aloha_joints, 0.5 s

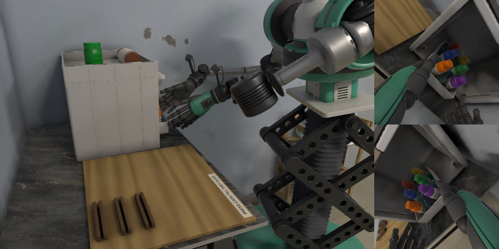R joints -8 44 8 107 96 -46 42, 477 -249 809, 13 96 -24, 87 -23 -44, 29, tips 55 104 75, 26 141 100, 4 153 102, -18 145 98, -39 121 88. L joints 67 0 -103 94 -7 -86 -159, 467 -194 810, 66 -71 -24, -58 -69 44, 30, tips 56 -104 75, 27 -144 97, 4 -153 102, -17 -144 98, -40 -123 85. Torso joints 203. Base. Camera 528 879 1146, -8 -93 -37, -100 8 1
[1.177, 0.000, -1.791, 1.636, -0.123, -1.503, -2.774, 0.31, 0.056, -0.104, 0.075, 0.027, -0.144, 0.097, 0.004, -0.153, 0.102, -0.017, -0.144, 0.098, -0.040, -0.123, 0.085, -0.133, 0.772, 0.139, 1.860, 1.671, -0.805, 0.733, 0.30, 0.055, 0.104, 0.075, 0.026, 0.141, 0.100, 0.004, 0.153, 0.102, -0.018, 0.145, 0.098, -0.039, 0.121, 0.088, 0.203, 0.000, 0.000, 0.000]

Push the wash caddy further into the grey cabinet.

[1.050, -0.131, -1.716, 1.467, -0.221, -1.469, -2.851, 0.30, 0.056, -0.104, 0.075, 0.027, -0.144, 0.097, 0.005, -0.153, 0.103, -0.017, -0.144, 0.098, -0.040, -0.123, 0.085, -0.231, 0.742, 0.109, 1.988, 1.575, -0.722, 0.796, 0.30, 0.055, 0.104, 0.075, 0.027, 0.145, 0.095, 0.005, 0.153, 0.102, -0.018, 0.145, 0.098, -0.040, 0.123, 0.085, 0.202, 0.000, 0.000, 0.000]
